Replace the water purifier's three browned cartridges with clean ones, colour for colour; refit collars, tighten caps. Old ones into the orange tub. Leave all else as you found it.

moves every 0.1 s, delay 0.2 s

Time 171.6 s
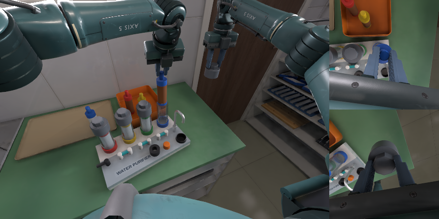C543 R553574392500600500598500519036e580532323 L499566367490591541597499524017e447519295

L454501519500495500500
L453512519500495500500
L455519517500495500500
L461528515500495501500
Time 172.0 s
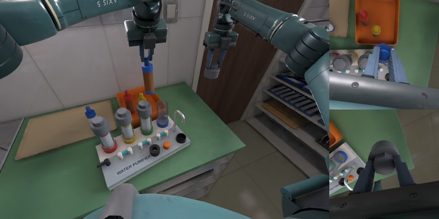C543 R553574392500600500598500519036e580532323 L484558373487591540595499531017e441517294

L468537513500494501500
L477545509500494500500
L485547506500495500500
L493542503500496500500
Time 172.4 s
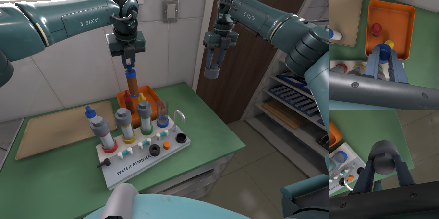C543 R553574392500600500598500519036e580532323 L467570380484591539592500539017e434524296

L497532501500497500500
L500517500
L500505499
hold
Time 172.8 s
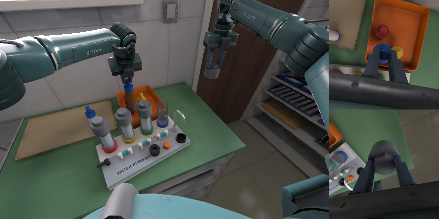C543 R553574392500600500598500519036e580532323 L462588382482591538590500544017e432532297

hold
L504508496
L507519493
L507532494e501509501
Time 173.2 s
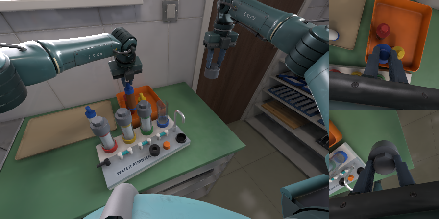C543 R553574392500600500598500519036e580532323 L462589382482591538590500544017e432533298

L504538496e502514502
L502534498500500501500
L501524499
L500515500
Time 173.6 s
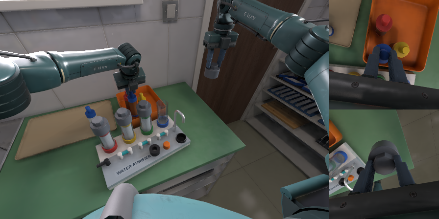C543 R553573392500600500598500519036e580532323 L465601379482591538590500545017e432537298

L500510500
L500505500
hold
hold
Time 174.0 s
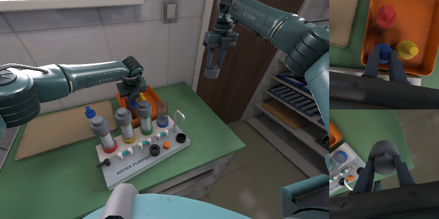C543 R553573392500600500598500519036e580532323 L465610379481591538590500544017e433542299

L500497499
hold
hold
hold
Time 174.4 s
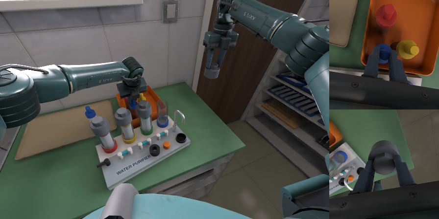C543 R553574392500600500598500519036e580532323 L465609379481591538590500544017e433542298

L500502501500500500519
hold
R500500500
L500500500
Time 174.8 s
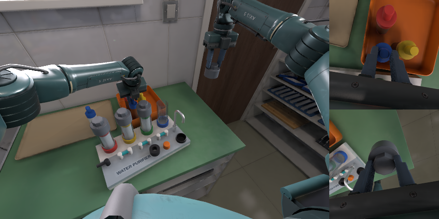C543 R553573392500600500598500519036e580532323 L465609379481591538590500545027e433542299

hold
L500493500
L498483499
L486479494500499499500
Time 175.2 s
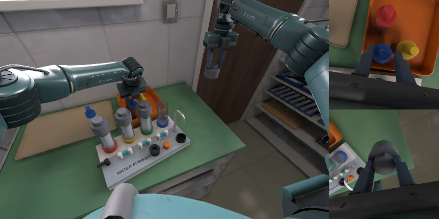C543 R553574392500600500598500519036e580532323 L465609379481591538590500544036e433542299

L470481488500498499500
L458487484500497500500
L455494482500497500500
L455499481500497500500
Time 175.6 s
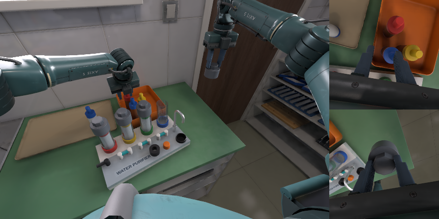C543 R553574392500600500598500519036e580532323 L456601376481591538589500546036e425536297

L454500481
L454502481500498500500
L454502481500497500500
L460502483e473496480
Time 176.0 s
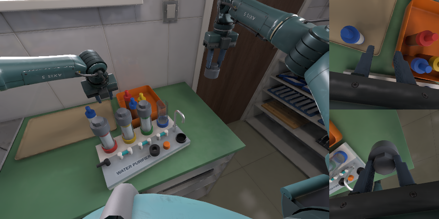C543 R553574392500600500598500519036e580532323 L436601368479590537587500549036e407533289

L469502486499499500500
L482501492499499500500
L492500497
hold
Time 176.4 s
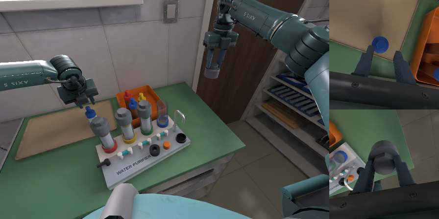C543 R553574392500600500598500519036e580532323 L421601361479591536586500552036e395532280

hold
L499508504
L497516508
L496520509
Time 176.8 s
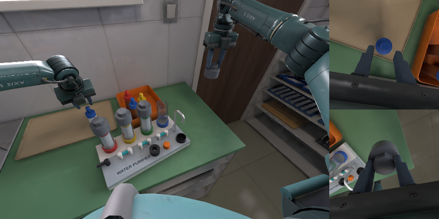C543 R553574392500600500598500519036e580532323 L420602361478591536585500552036e393532279

L496518508
L498510505
L499503501
L500500500
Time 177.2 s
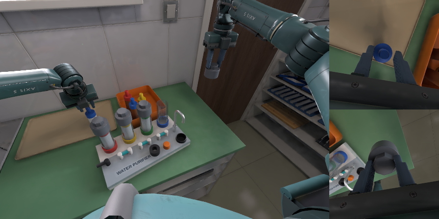C543 R553574392500600500598500519036e580532323 L418609365478591536585500552036e395536282

hold
L500500500500500501464
hold
hold
hold
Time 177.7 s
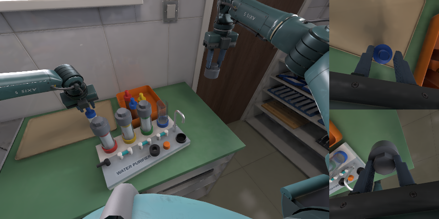C543 R553574392500600500598500519036e580532323 L418610365478591536585500552036e396537282

hold
hold
L500498500
L501486500
L502471500500501499500
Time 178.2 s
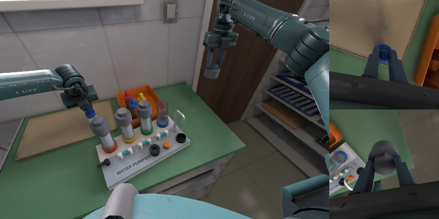C543 R553574392500600500598500519036e580532323 L418610365477591536585501552017e396537282

L505457501501502499500
L509450502500504500500
L516449505500504500500e509475501
L524452508500504500500
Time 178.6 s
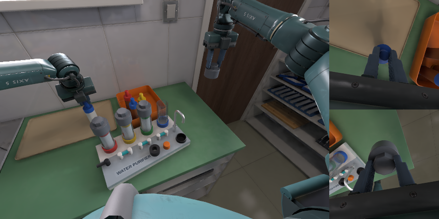C543 R553574392500600500598500519036e580532323 L419599365479591537586500551017e395532280

L532458510500504500500
L539465512500504500500
L544472514500504500500
L547477514501504500500
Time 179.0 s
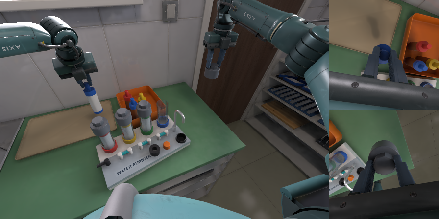C543 R553574392500600500598500519036e580532323 L429578368481591537589500545017e401523282

L549480511501504500500
L550480508501504500500
L550480504500504500500
L551480500500504500500
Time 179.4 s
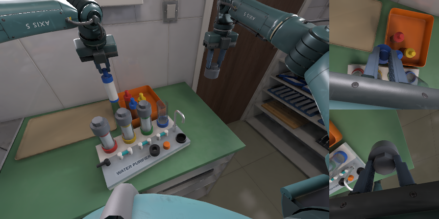C543 R553574392500600500598500519036e580532323 L449568373483591539592500540017e416519289

L550480497500504500500
L550480494500504500500
L550483491500504500500
L551487489501504500500
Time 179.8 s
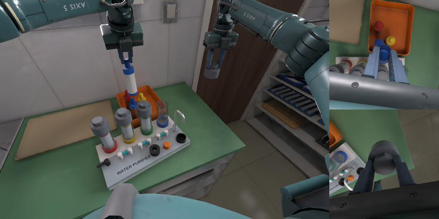C543 R553574392500600500598500519036e580532323 L471559374485591539594500534017e432516293

L549501488501505500500
L543516489500505500500
L527527494500504500500
L512529498500503500500
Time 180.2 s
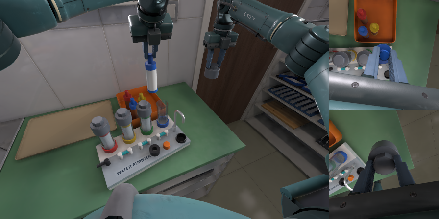C543 R553574392500600500598500519036e580532323 L492555369488590541596500528017e446514293

L503518499
hold
hold
hold
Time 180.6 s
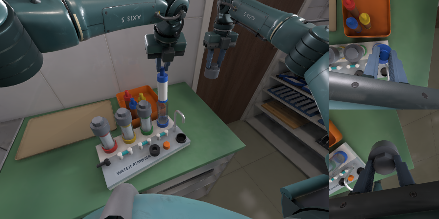C543 R553574392500600500598500519036e580532323 L500565367489590541597500524017e449518295

hold
L499500501
hold
L499499500
hold
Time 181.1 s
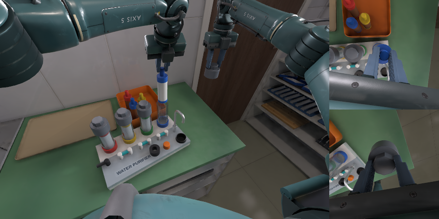C543 R553574392500600500598500519036e580532323 L500565367489591541597500524017e449518295

hold
hold
L500506500
L499512500500500499500
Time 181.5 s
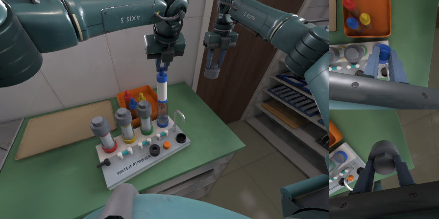C543 R553574392500600500598500519036e580532323 L500565367489591541597500524017e449518295

L499516500
L499517500
L500525500
L501533500
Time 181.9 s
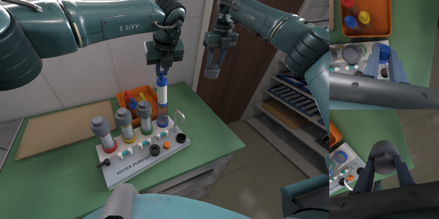C543 R553574392500600500598500519036e580532323 L499570367490591541597499524017e448520295

L501539499
L500540499e500515504
L500536500
L501530500
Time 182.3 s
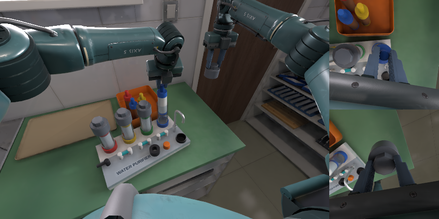C543 R553574392500600500598500519036e580532323 L500585367490591541597499524017e447526297

L501517499
L500506499
hold
hold
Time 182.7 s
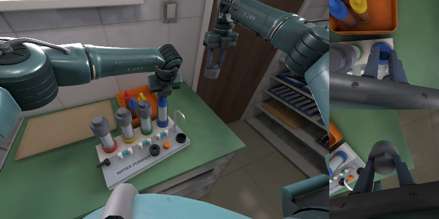C543 R553574392500600500598500519036e580532323 L500596367490591541597499524017e447531298

L500506500
L500513500500500501500
L500515500
L500513500
L499511500
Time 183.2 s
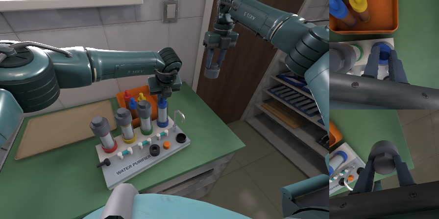C543 R553573392500600500598500519036e580532323 L500599367490591541597500524017e447533299

L500509499
hold
L499509500
hold
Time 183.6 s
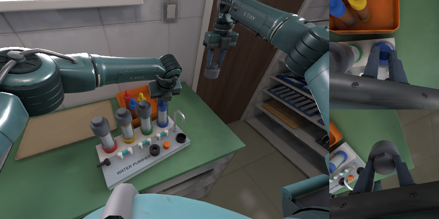C543 R553573392500600500598500519036e580532323 L500602368490590542597500524017e448535299

hold
L499504500
L499501501499500500510
L499500501499500500507
hold
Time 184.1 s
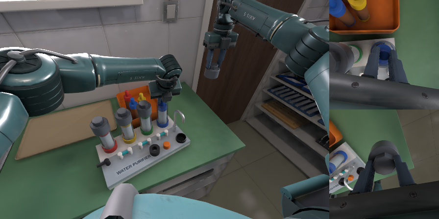C543 R553574392500600500598500519036e580532323 L500602367490590542597500524017e448535299

L500499500
L500497500
L500485499
L502474495499499500500
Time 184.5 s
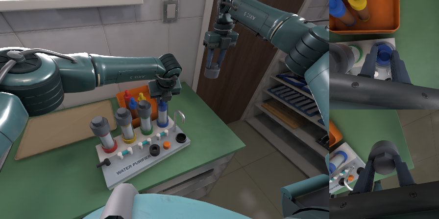C543 R553573392500600500598500519036e580532323 L500602368490591541597500524024e448535299

L508476478498496499500
L514486459498493499532
L512498449497493499500
L506506447497493499500
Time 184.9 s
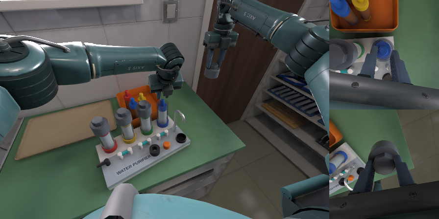C543 R553573392500600500598500519036e580532323 L501594363489591540597500526024e447529298

L494509448497493499500
L483512450497493499500
L478523458497492499500e479498498
L478535467497492499500e484506500
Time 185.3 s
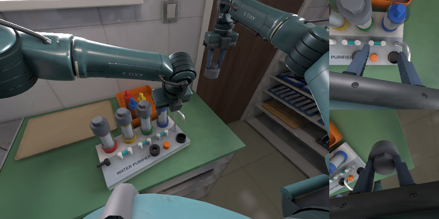C543 R553574392500600500598500519036e580532323 L503595341486593535593500536056e442523296

L484546478497493499500e492518504
L490551487497493499500e499526506
L496547494497494499500e504527506
L499537498498496499500
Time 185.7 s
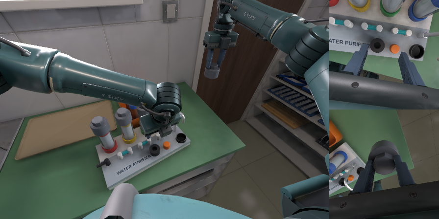C543 R553574392500600500598500519036e580532323 L494608327484594530589500546056e435526297

L499520499499498499500
L499507499
hold
hold
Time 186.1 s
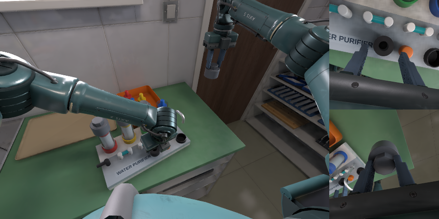C543 R553574392500600500598500519036e580532323 L493624325484595526586500552056e436536298

hold
hold
hold
L501500500
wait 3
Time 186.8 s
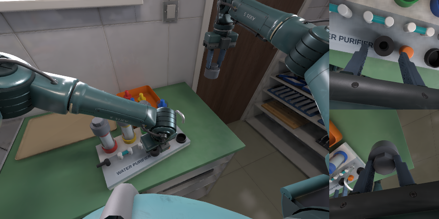C543 R553574392500600500598500519036e580532323 L493624325484595526586500552056e436536299

L498507502
L497515505
L496519506
L496517505
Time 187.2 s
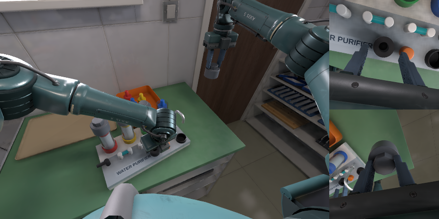C543 R553574392500600500598500519036e580532323 L493626326484595526586500552056e436537299

L498510502
L500503501
hold
hold
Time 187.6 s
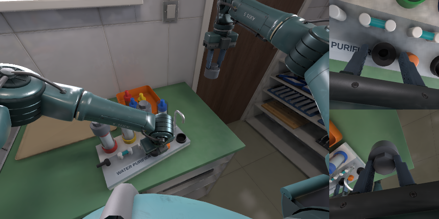C543 R553574392500600500598500519036e580532323 L492632327484595526586500552056e437541299

L500500500500500500481
hold
hold
hold
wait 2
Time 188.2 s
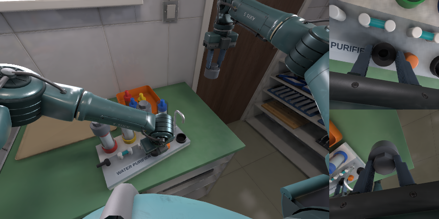C543 R553574392500600500598500519036e580532323 L492632327484595526586500552043e437541299

L500498499500500500493
L500485500500501500504
L500470501500503500500
L500456502500506500500
L501448504500508501500
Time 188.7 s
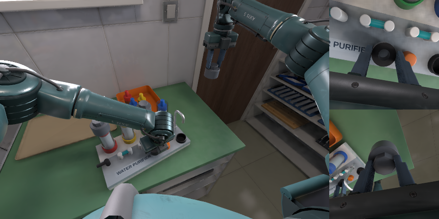C543 R553574392500600500598500519036e580532323 L492628327485595527586500551042e436539299

L502444507500509500500e491467492
L503445511500510500500e492469491
L504448519500511500500
L505453527500512500500
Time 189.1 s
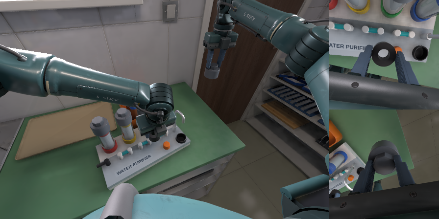C543 R553574392500600500598500519036e580532323 L492605330488595528592500540042e432527296

L507467538500513500500
L509482548500513500500
L511498552500511500500
L511510552501509500500
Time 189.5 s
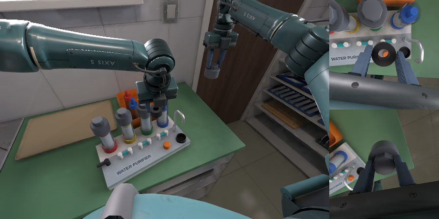C543 R553574392500600500598500519036e580532323 L495588343493595530597500522042e431520294

L509515545501507500500
L506513535501506500500
L503508520
hold
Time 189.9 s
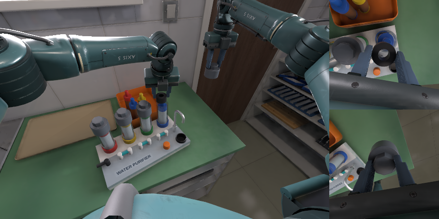C543 R553574392500600500598500519036e580532323 L499591364497595530599500510042e443529298

hold
hold
L500506500
L500512501
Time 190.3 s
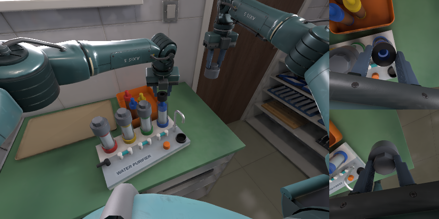C543 R553574392500600500598500519036e580532323 L500593367498595531600500508042e447532298

L501516500
L500517500
L500517500
L500515500
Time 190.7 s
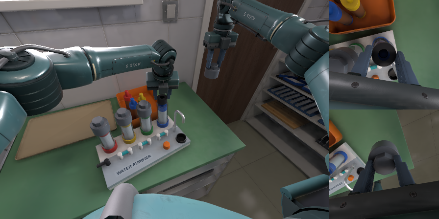C543 R553574392500600500598500519036e580532323 L500598367498595531600500508042e447534299

L500509500
hold
hold
hold
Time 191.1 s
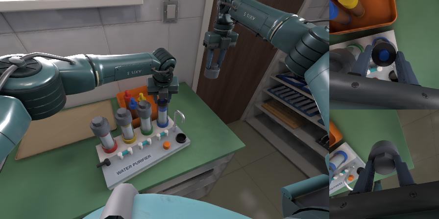C543 R553574392500600500598500519036e580532323 L500602367498595531600500508042e447537299

L500500500
hold
hold
hold
L500500500500500500512
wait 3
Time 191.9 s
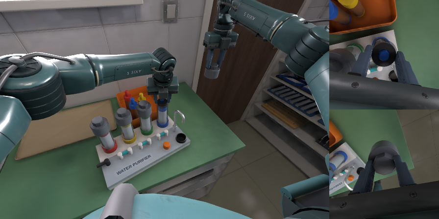C543 R553574392500600500598500519036e580532323 L500602367498595531600500508045e447537299

L500496500
L500485499500499500500
R495501498500499500500 L499474493498497500500
R484503493500495500500 L496469479495493500500
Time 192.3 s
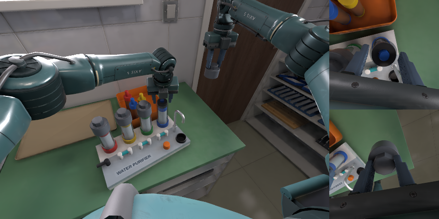C543 R553574392500600500598500519036e580532323 L500602367498595531600500508054e447537299

R471506487500490500500 L493470465493490499500
R461509482500486500500 L490477456493489499500
R454511479500484500500 L489486450493490498500
R452511478500484501500 L489492448494491498500
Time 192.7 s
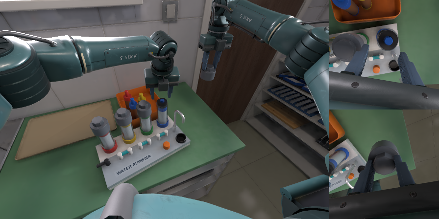C543 R547575389500600500596500527036e580533323 L498590359495597525598500517054e442528298

R452511478499484501500 L489495448494491498500
R452511478499484500500 L490497447494491498500
R451512478500484500500 L489497447493491498500
R451511478500483500500 L489497447493491498500
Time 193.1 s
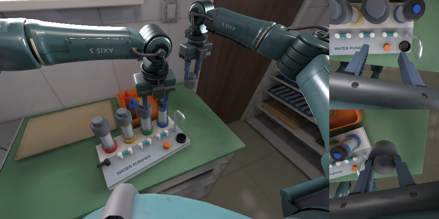C543 R527580380500600500587500549036e576535324 L494585337495599516595500531054e429521294

R455510479500484501500 L489497447494491498500
R463509483500487501500 L489498447494491497500e478491488
R474506488500491500500 L490498451494492497500
R487502494500496500500 L492498459495493498500
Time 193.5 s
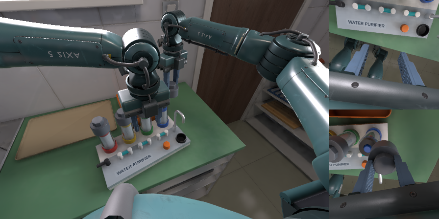C543 R506585370500600500573500569036e567538327 L489583315496600507590500543054e419518290

L495499471497495498500
L498500485498498499500
hold
R500500500
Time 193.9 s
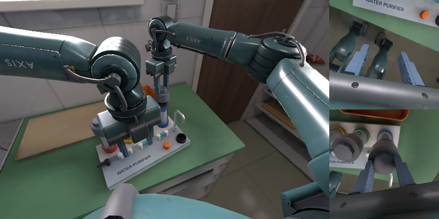C543 R499587367500600500567500574036e562538327 L485583298500600501585500552054e411515286

hold
R500503500
R500510501
R500516501501500499500
